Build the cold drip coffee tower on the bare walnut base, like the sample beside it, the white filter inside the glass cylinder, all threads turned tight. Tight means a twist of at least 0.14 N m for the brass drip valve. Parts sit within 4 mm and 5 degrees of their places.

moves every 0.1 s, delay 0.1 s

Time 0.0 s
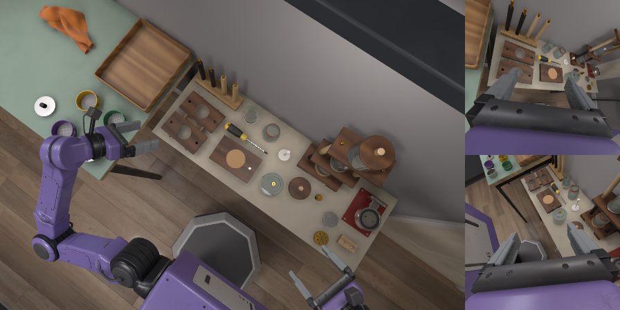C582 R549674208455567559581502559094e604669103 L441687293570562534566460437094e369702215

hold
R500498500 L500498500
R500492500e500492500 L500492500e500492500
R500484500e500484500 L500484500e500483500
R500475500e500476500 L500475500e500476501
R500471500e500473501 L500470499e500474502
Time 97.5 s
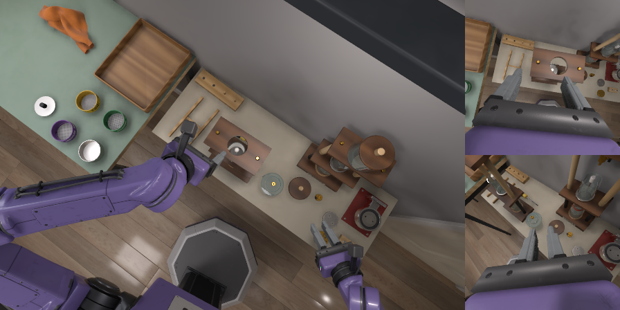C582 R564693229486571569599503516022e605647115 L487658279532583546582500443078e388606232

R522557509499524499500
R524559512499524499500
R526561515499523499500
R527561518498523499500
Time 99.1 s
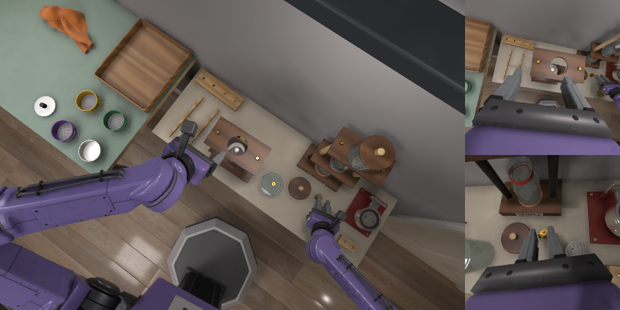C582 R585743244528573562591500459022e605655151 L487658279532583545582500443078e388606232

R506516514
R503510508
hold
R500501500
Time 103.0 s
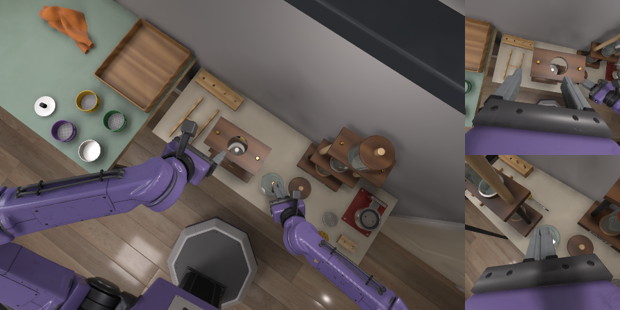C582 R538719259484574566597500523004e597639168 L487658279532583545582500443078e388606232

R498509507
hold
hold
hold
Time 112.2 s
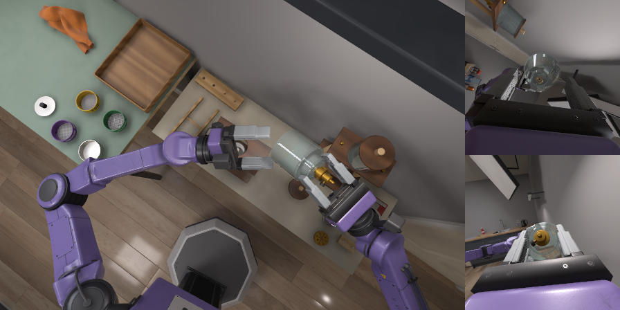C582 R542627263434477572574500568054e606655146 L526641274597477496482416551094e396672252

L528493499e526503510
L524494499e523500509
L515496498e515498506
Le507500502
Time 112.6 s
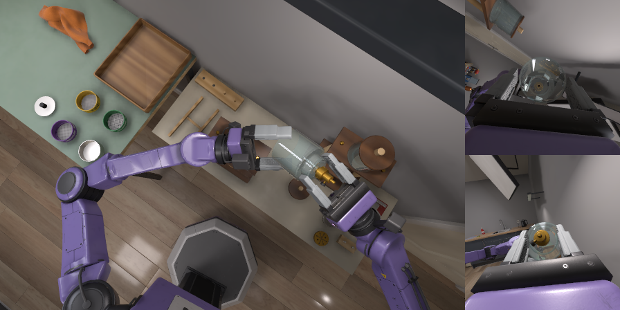C582 R542628263434477572574500568054e607655146 L536639273597477496482416551094e404673255

hold
hold
hold
L500499500500500500460
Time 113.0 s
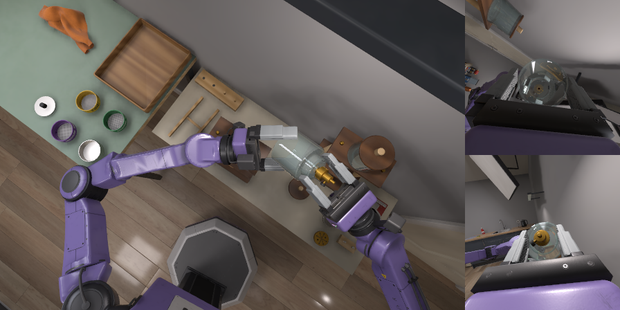C582 R542628263434477572574500568054e606655146 L537638273597477496482416551094e405673255

L500499500500500500460
L500500499500500500460
L500500499500500500490
L500500499500500500490
L500499500500500500490
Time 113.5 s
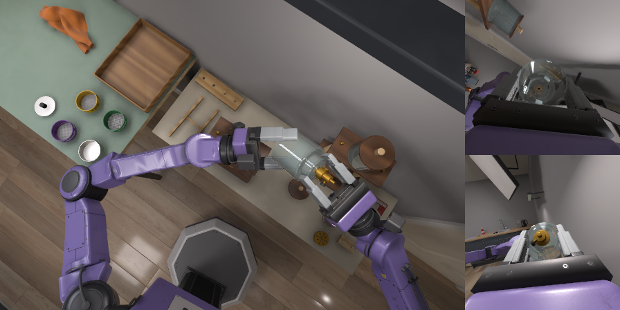C582 R542628263434477572574500568054e607655146 L537638273597477496482416551083e405673255

hold
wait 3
R499500500500500500513
L500500499
hold
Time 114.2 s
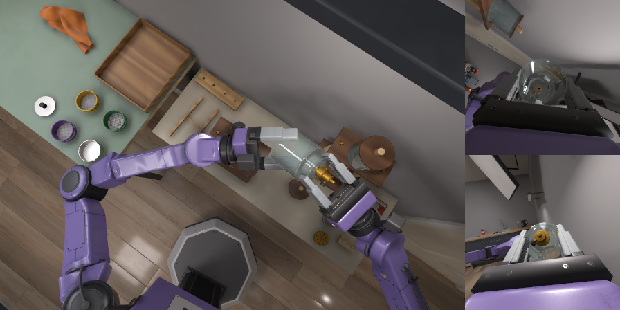C582 R542628263434477572574500568067e606655146 L537639273597477496482416551083e405673255

hold
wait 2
R500500499499499499500
R500500499496499496500
R500500499492500492500
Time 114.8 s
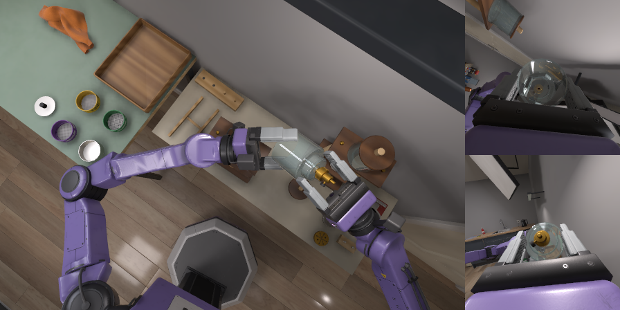C582 R542628264433479572573500568067e607653146 L537639273597477496482416551083e405673255

R501500498489500489500
R502500497486500487500
R502500497485500486500
R503501497485501485500
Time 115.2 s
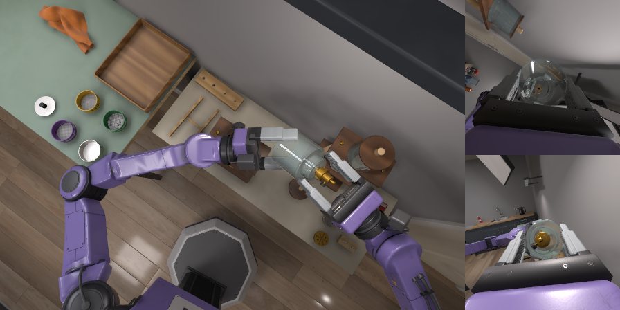C582 R542628263432500573573500568067e606637143 L537639273597477496482416551083e405673255

R503501497485501485500e488457495
R503501497485501486500
R503500497485500486500
R504500496485500486500
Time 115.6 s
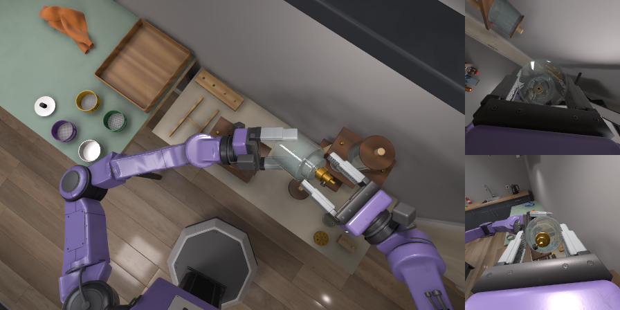C582 R543629262434525571573500568067e601623142 L537639273597477496482416551083e405673256

R504500496485500486500
R503501496486501487500
R502500497488501489500
R502500497499495485500
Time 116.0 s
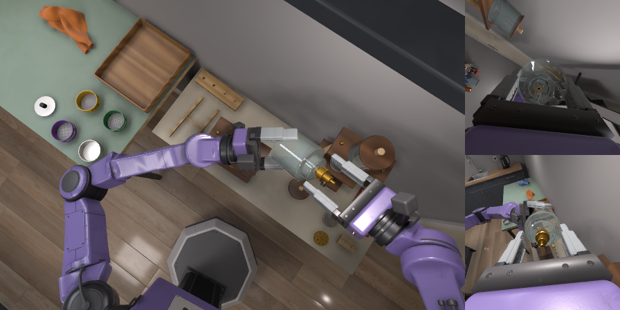C582 R545629261440546565574500568067e595612143 L537639273597477496482416551083e405673256

R501500498515484475500
R501500499528474466500
R501500500535470462500
R500499500537468461500e510518505 L500499500
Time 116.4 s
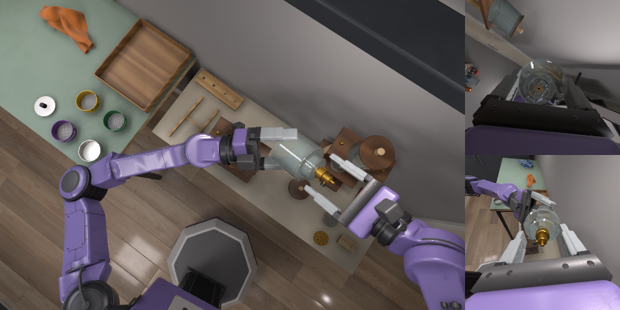C582 R545629260442551563548459577067e596613144 L537639273597477496482416551083e405673255

R499500499537468460500
R500500499537468460500
R500500500537468460500
R500500500537467460500e507517507
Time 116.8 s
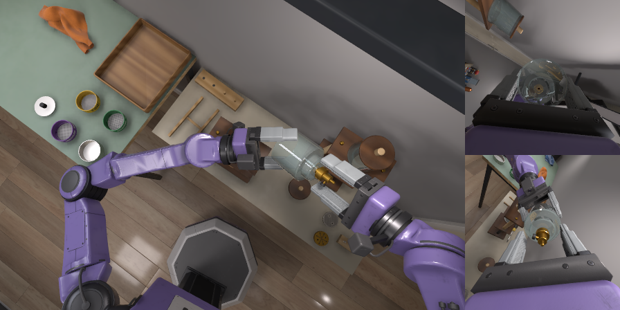C582 R545629260442551563488418556067e599619146 L537639273597477496482416551083e405673255

R500499500537467460500
R500500500537467460500
R500500500537468461500e506517506
R499500499537468460500
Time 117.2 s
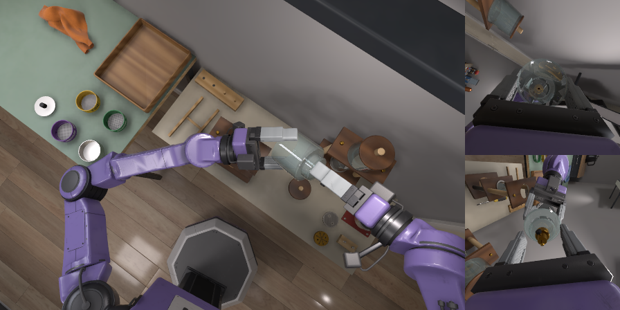C582 R545629260442551563435424502067e601624148 L537639273597477496482416551083e405673256

R499499499537468460500
R500499499537467460500
R500500500537467460500e503516507
R500500500537468460500
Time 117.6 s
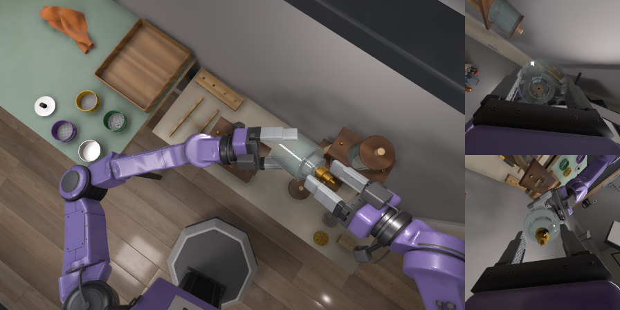C582 R545629260442551563419474447067e602629151 L537638273597477496482416551083e405673255

R500500500537468461500
R499499500537468461500
R499499499537467460500e502514507
R499500499537468460500
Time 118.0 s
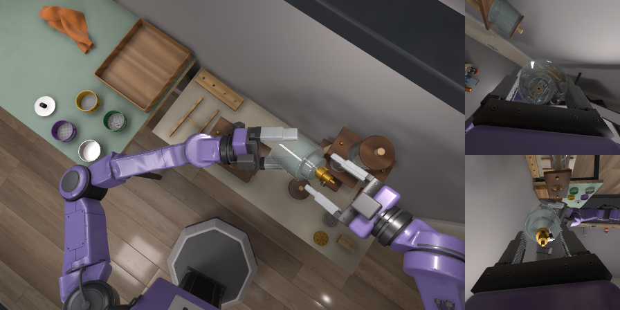C582 R545629260442551563450539423067e603634153 L537638273597477496482416551083e405673256

R500500500537468460500
R500500500537468460500
R500499500538467460500e500515508
R500500500538467460500
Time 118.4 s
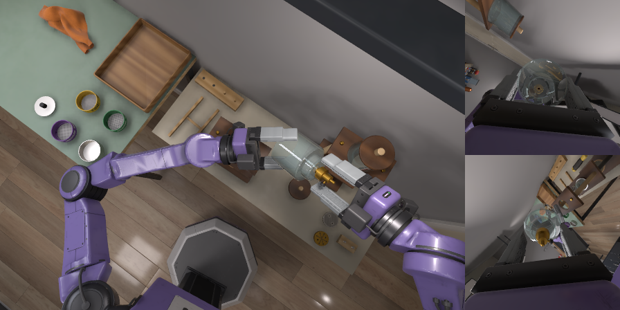C582 R545629260442551563509581443067e603639155 L537639273597477496482416551083e405673255

R500500500537468460500
R500500500537468460500e499513508
R499500499537468460500
R499500499537468460500
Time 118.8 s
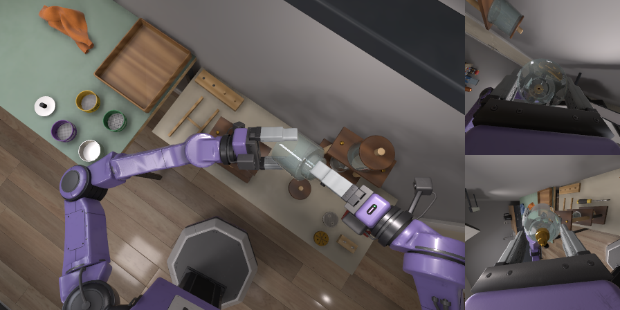C582 R545629260442551563564577496067e603644158 L537639273597477496482416551083e405673256

R499500500537468460500e498516509
R500500500530473468500
R500500500518484481500
hold
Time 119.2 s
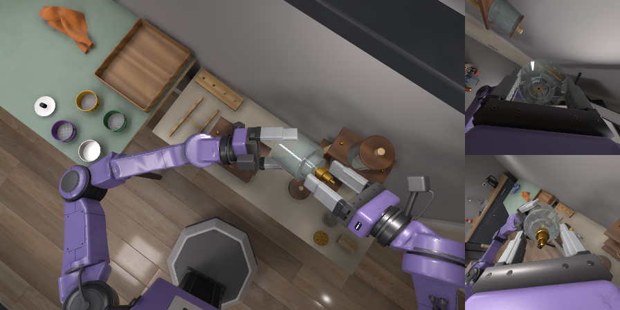C582 R545629260442551563581540543067e602648161 L537639273597477496482416551083e405673255

R499499499502499498500
hold
hold
R500500500500500500460
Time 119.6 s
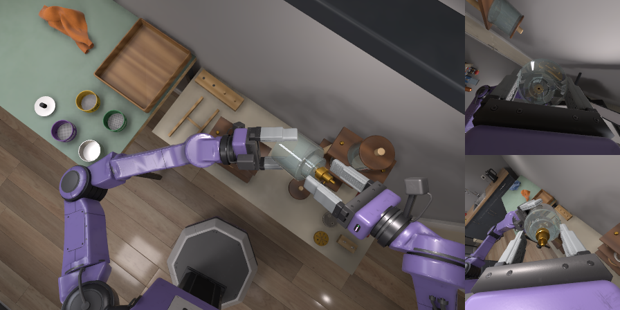C582 R545629260442551564582537544067e602648161 L537639273597477496482416551083e405673255

R500500500500500500460
R500500500500500500460
R500500499500500500472
hold
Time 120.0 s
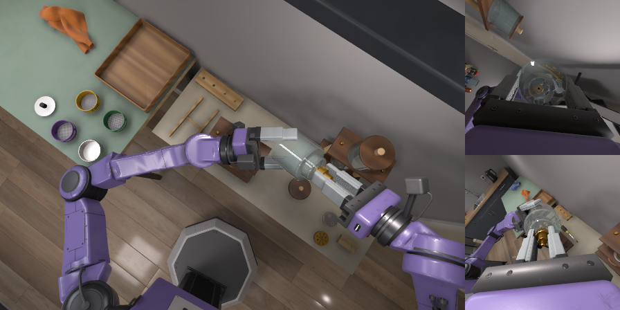C582 R545629260442551564582538544024e602648161 L537639273597477497482416550083e405673255

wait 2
R499500500500499500500
R499499500493505508500
R499499499481516521500
R499499499470526533500
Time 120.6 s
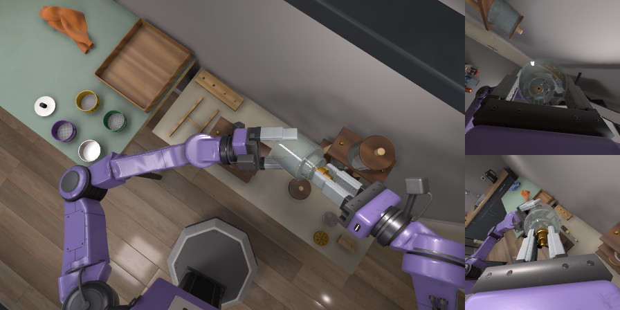C582 R545629260442551564581544539024e602647160 L537638273597477497482416551083e405673255

R500499499464532539500e502488492
R500499500462533541500
R500499500462534542500
R500499500461534542500
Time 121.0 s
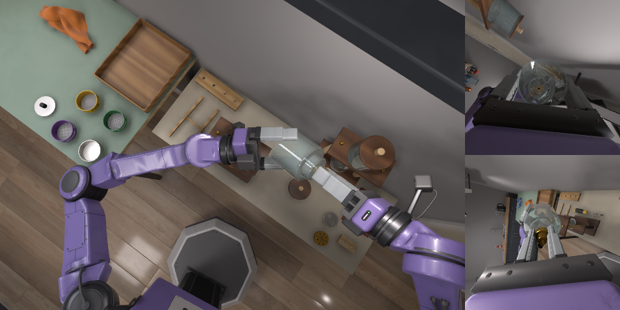C582 R545629260442551563555582484023e603642157 L537638273597477496482416551083e405673255

R500500500462534542500e501487491
R500499499462533541500
R500500499462533541500
R500499500461534542500e499488495
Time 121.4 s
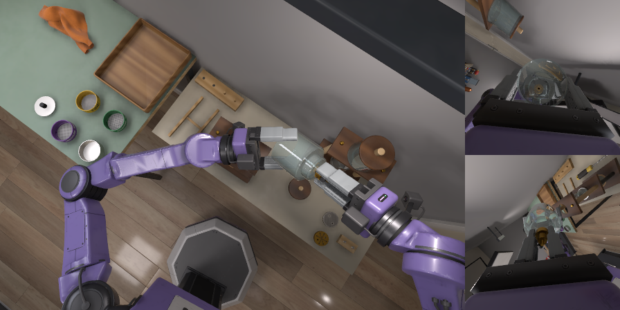C582 R545629260442551563495575435023e603637154 L537639273597477496482416551083e405673256

R499500500461534542500
R499500500461534542500
R500500500462533541500
R500499499462533541500
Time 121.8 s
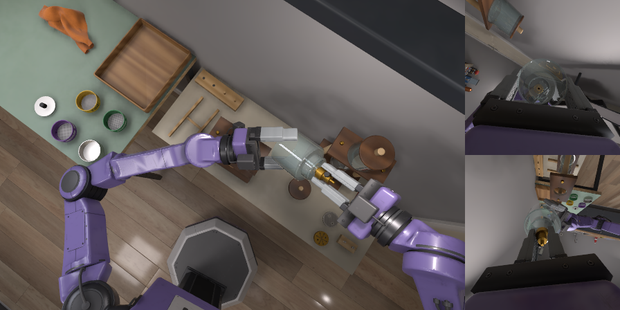C582 R545629260442551564437522425023e603632152 L537639273597477496482416551083e405673255

R500499499462533541500e498487494
R499500499461534542500
R499500500461534542500
R499500500462533542500
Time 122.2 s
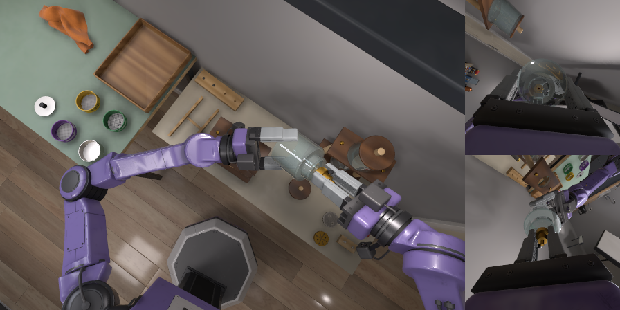C582 R545629260442551564419455462023e602627150 L537639273597477496482416551083e405673255

R499499500462533541500e496487495
R499499499462533541500
R499499499461533542500
R499500499462533542500
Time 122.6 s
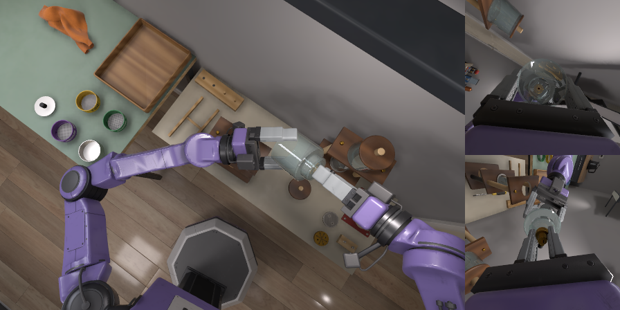C582 R545629260442551563450416522023e600622148 L537638273597477496482416551083e405673255

R499499500462534542500
R499499500462534541500e493485495
R499499500461533542500
R499500500462533542500
